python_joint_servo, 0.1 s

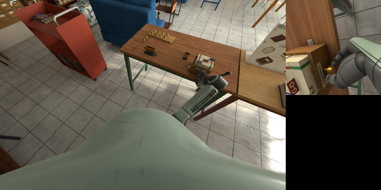R joints 51 28 95 27 -89 123, 621 -448 45, 98 9 -20, -17 -30 -94, 12, tips 20 34 149, 21 77 149, 8 54 76, -13 51 68. Torso joints 468. Base. Camera 95 0 631, 49 0 -87, 0 -100 0
arm.servo_j([0.887, 0.495, 1.667, 0.469, -1.548, 2.139])
arm.gripper.move(0.012)
arm.move_thumb(0.020, 0.034, 0.149)
arm.move_index(0.021, 0.077, 0.149)
arm.move_middle(0.008, 0.054, 0.076)
arm.move_ring(-0.013, 0.051, 0.068)
torso.move(0.468)
base.move(0.000, 0.000, 0.000)

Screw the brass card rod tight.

arm.servo_j([0.788, 0.470, 1.750, 0.165, -1.527, 2.034])
arm.gripper.move(0.014)
arm.move_thumb(0.020, 0.034, 0.148)
arm.move_index(0.021, 0.079, 0.149)
arm.move_ring(-0.013, 0.052, 0.068)
